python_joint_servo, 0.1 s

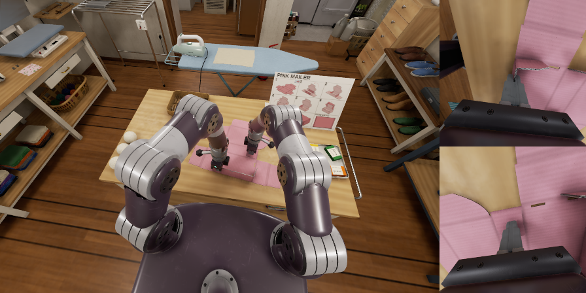R joints -12 64 17 70 -5 30 -64, 517 -99 26, 0 -4 -100, -98 18 0, 0. L joints -21 30 51 83 0 16 -79, 383 62 58, -1 0 -100, 99 -16 -1, 2. Torso joints 823. Base. Camera 11 9 845, 54 7 -84, 13 -99 0
right.servo_j([-0.213, 1.111, 0.294, 1.223, -0.079, 0.525, -1.113])
right.gripper.move(0.000)
left.servo_j([-0.372, 0.524, 0.896, 1.447, 0.009, 0.283, -1.371])
left.gripper.move(0.002)
torso.move(0.823)
base.move(0.000, 0.000, 0.000)

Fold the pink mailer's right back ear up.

right.servo_j([-0.211, 1.112, 0.294, 1.222, -0.074, 0.523, -1.119])
left.servo_j([-0.373, 0.541, 0.900, 1.436, 0.010, 0.272, -1.378])
left.gripper.move(0.000)
